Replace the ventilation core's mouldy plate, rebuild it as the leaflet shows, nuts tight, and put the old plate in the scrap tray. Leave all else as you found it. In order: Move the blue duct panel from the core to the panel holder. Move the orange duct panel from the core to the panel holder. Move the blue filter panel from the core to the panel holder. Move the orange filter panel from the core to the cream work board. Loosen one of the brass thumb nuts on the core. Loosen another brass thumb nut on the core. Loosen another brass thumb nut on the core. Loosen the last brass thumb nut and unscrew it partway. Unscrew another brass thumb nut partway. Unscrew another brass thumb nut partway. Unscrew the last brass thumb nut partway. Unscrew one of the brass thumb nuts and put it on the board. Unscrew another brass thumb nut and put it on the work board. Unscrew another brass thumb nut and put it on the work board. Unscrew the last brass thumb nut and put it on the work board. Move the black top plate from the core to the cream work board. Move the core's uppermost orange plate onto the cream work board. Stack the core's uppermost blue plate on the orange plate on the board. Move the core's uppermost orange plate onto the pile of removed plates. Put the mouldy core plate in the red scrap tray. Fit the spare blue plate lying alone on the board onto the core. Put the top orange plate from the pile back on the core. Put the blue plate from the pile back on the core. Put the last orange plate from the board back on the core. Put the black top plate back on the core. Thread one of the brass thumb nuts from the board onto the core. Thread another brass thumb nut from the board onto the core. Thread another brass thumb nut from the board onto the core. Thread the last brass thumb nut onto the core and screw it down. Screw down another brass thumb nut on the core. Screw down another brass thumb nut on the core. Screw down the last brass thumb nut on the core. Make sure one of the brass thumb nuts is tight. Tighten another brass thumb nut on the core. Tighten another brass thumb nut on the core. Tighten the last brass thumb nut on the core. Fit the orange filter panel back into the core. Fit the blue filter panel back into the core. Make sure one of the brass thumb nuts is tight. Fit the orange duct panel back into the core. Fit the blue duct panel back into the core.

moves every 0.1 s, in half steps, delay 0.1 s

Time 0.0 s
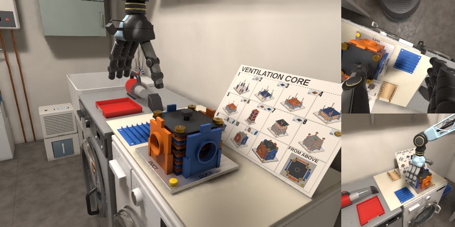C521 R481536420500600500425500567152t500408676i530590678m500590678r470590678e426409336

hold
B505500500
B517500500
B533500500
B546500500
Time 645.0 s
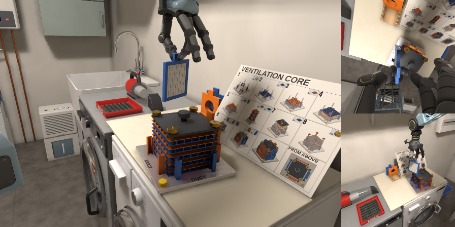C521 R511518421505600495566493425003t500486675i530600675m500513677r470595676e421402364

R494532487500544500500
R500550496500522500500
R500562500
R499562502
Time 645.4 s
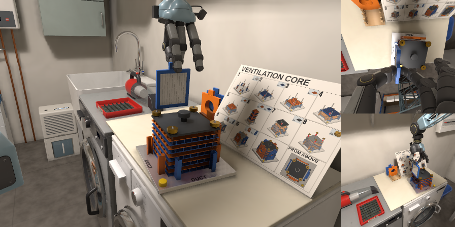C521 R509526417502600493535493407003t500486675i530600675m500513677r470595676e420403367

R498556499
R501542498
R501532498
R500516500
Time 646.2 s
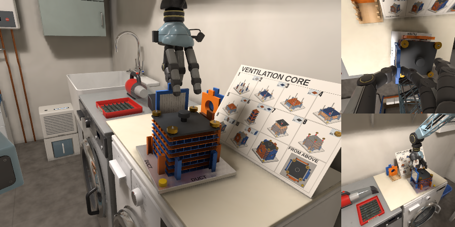C521 R509540417502600493536492407003t500486675i530600675m500513677r470595676e424406374

R500502500
R500504500498500499500
R500506500497502498500
R500508500
R501510498
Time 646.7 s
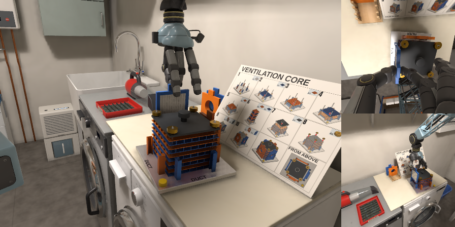C521 R509541417503600492535491407003t500486675i530600675m500513677r470595676e424407375

R501512498
R500510500
R500510500
R500510500
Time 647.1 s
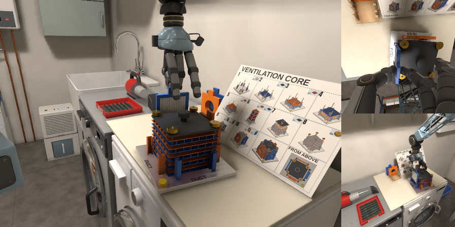C521 R509543417503600491535491407003t500486675i530600675m500513677r470595676e424407376

R500510500
R500510500
R500510500
R500510500
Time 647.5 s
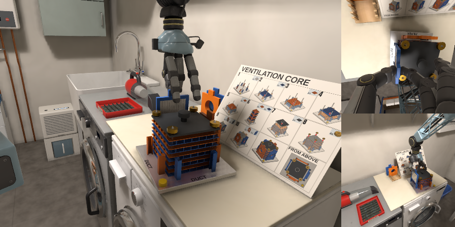C521 R509545417503600491535491407003t500486675i530600675m500513677r470595676e425408378

R500510500
R500508500
hold
hold
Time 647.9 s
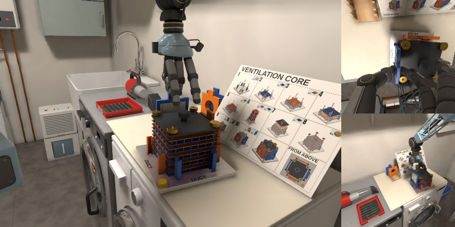C521 R509548417503600491535491407003t500486675i530600675m500513677r470595676e426409379

hold
R500516500
R500532500
R500542500
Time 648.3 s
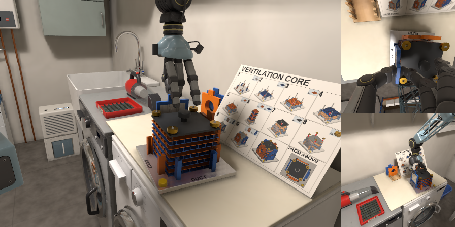C521 R509550417503600491535491407003t500486675i530600675m500513677r470595676e426409380

R501538498
R501532498
R500524500
R498514499
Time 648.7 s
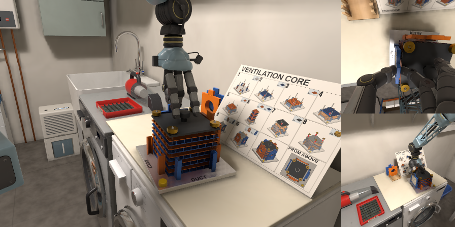C521 R509558417503600491535491407003t500486675i530600675m500513677r470595676e429412384

R498506499
hold
hold
R500500500
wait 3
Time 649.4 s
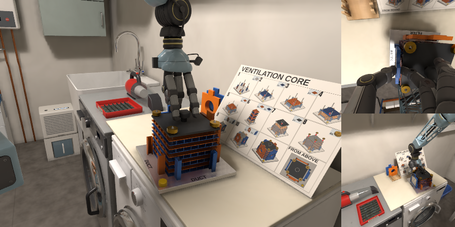C521 R509558418503600491535491407003t500486675i530599675m500512677r470595676e429412384

R500500500
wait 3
Rt500514494i500499500m500477489
Rt500504498m500493497
Rt500499500i500501500m500501500
Ri500501500
Rm500501500
Rt500500499m500501500
Rt500497499m500504500
Rt500492500i500509494m500509501r500511494
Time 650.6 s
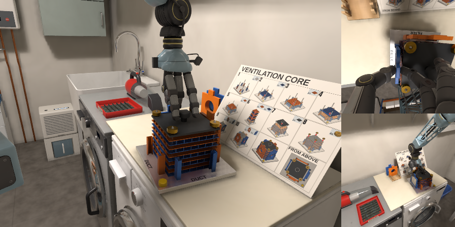C521 R509558418503600491535491407007t500483675i530600675m500514677r470595676e429412384

Rt500487500i500517489m500515501r500517491
Rt500489501i500519487m500518502r500520488
Ri500515489m500517502r500516489
Rt500497501i500509492m500512501r500513490
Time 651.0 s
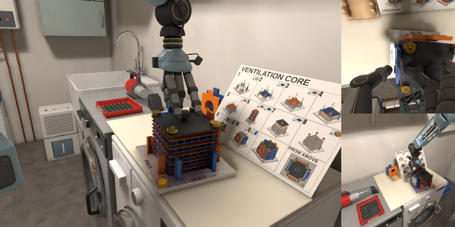C521 R509558417503600491535491407032t500472675i530617664m500527677r470613667e429412384

R500498500i500506495r500509493
R499480497m500504501r500506495
R499462497m500497500
R499454495500498500500m500493500
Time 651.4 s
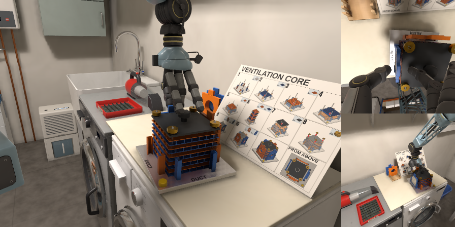C521 R509555417503600491535491407043t500470676i530625657m500536678r470624658e429412384

R501456487502498501500m500492500
R499464469502496501500
R499472446503494502500
R497482425503492502500
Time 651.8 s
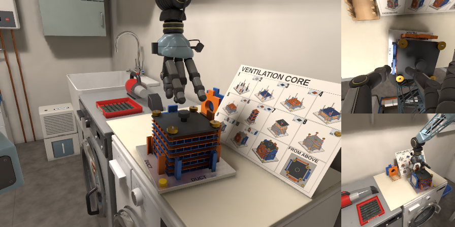C521 R509547413503600493537492408035t500470676i530625657m500528678r470623658e426408376

R498488408505490503500
R495494400505490503500
R495498400505490503500
R498506411503490502500
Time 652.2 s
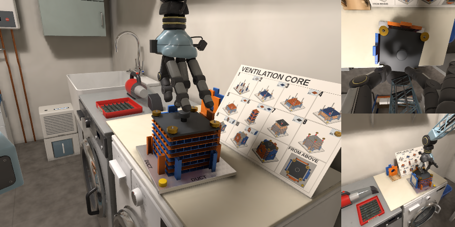C521 R508545393502600497544497410034t500470676i530625657m500528678r470623658e424402363

R497512425503492502500
R497516441502494501500
R498520455502494501500
R501526475
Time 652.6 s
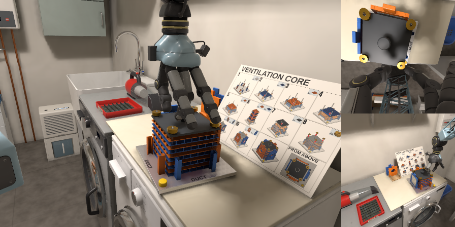C521 R508547378501600500549500413034t500470676i530625657m500528678r470623658e425400354

R501528491
R501516498
R500504500
R500500500500500500500
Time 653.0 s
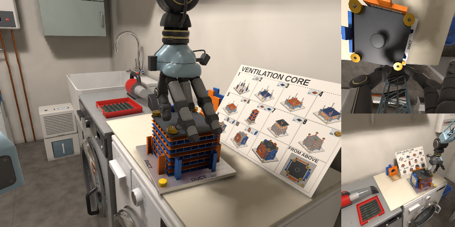C521 R508552376500600500550500414034t500470676i530625657m500528678r470623658e427401356

hold
R499502502
R501514503
R500526504
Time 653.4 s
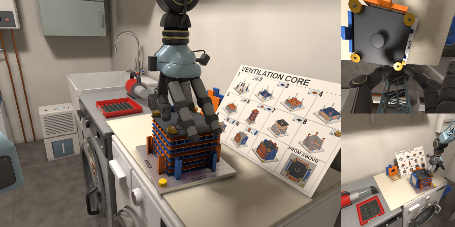C521 R508552376500600500550500414034t500470676i530625657m500528678r470623658e428401356

R501528503
R500522500
R500512500
R500504500
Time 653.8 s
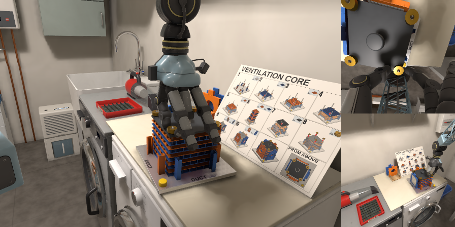C521 R508557377500600500550500414034t500470676i530625657m500528678r470623658e431403360

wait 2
R499504497t500502500m500497500
R499504497497500501500t500505500m500494500
hold
R501504498t500505500m500494500
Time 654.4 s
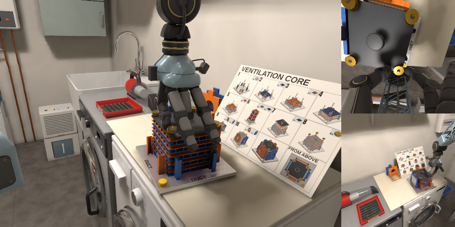C521 R508557377500600501550501414031t500471676i530625657m500525678r470623658e431403360

Rt500505500m500499499
Rt500505500m500500499
Rt500505500
Rt500505500
Rt500505500
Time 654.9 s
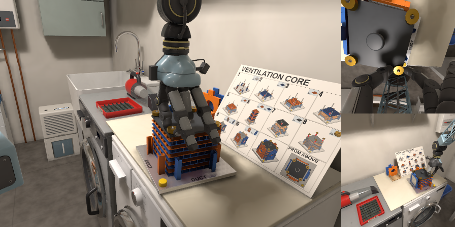C521 R508557377499600500551501414025t500476676i530625657m500524678r470623658e431403360

Rt500505500
Rt500513495i500498501m500479492r500499500
Rt500527487i500495504m500459479r500496503
Rt500537479i500493506m500446465r500493506
Ri500492506m500448467r500493505
Ri500492506r500495504
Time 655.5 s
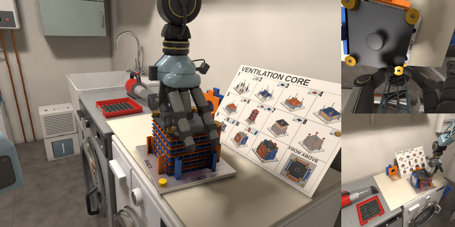C521 R508557377499600500551501414019t500480675i530620661m500522677r470616664e431403360

R502504497498508499500i500492506m500448467r500495503
R502504497498516499500i500492505r500494504
R502504497500524500500t500535481i500492505
R502504497500532500500i500492505r500494504
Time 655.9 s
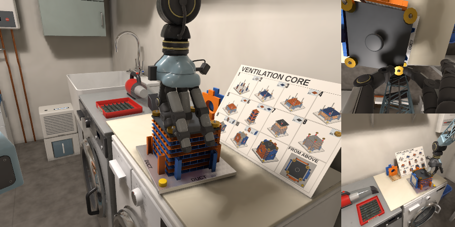C521 R508557377500600500546500411018t500480675i530610668m500522677r470609669e431403360

R502504497498536499500i500492505
R502504497498538499500i500492504
R502504497500538500500i500496502r500499500
R502504497500536500500i500497501
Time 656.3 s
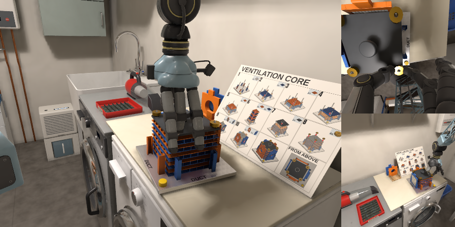C521 R508557377500600500523500403018t500480675i530600674m500522677r470604673e430403362

R502504497498536499500i500497501
R502504497497536501500r500497501
R500500500500490500500i500497501r500495502
hold
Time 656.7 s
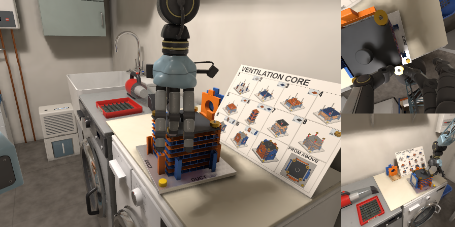C521 R508557377500600500499500400020t500480675i530596676m500523677r470602673e430404364

Rr500495502
hold
R503500499
R503502499502504501500
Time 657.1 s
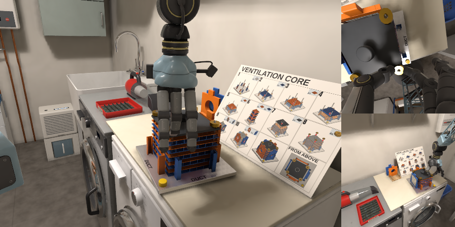C521 R508557377500600500510500401019t500480675i530594676m500522677r470596675e430404363

R504502498500508500500
R505504496500514500500
R505504496500522500500
R505504496500524500500
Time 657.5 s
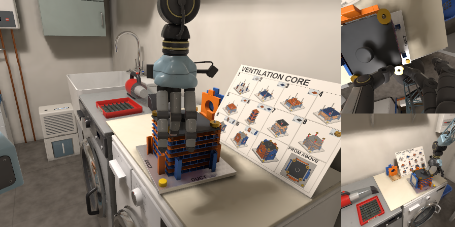C521 R508557377500600500506500400019t500480675i530594676m500522677r470595676e430404363

R501500498500494500500
hold
hold
hold
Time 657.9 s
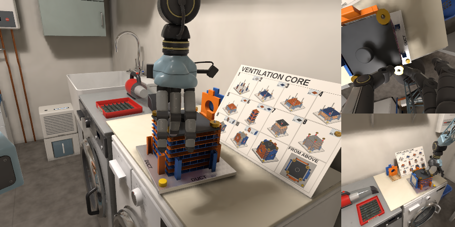C521 R508557377500600501506501400019t500480675i530594676m500522677r470595676e430404363

hold
Rt500524489m500462481
Rt500506498m500490497
Rt500499500m500500501
Rm500501500
hold
